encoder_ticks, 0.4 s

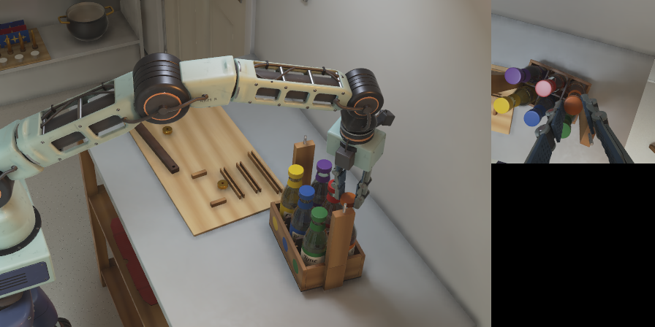R joints 20 57 7 46 0 73 -47, 695 -177 238, 9 7 -99, 51 -86 -1, 32. Torso joints 435. Base. Camera 35 -1055 1309, 32 66 -68, 91 -41 3
2273,2693,2125,2572,2044,2882,1513,32,435,0,0,2048

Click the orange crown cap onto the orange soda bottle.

2274,2694,2125,2576,2045,2873,1514,0,435,0,0,2048
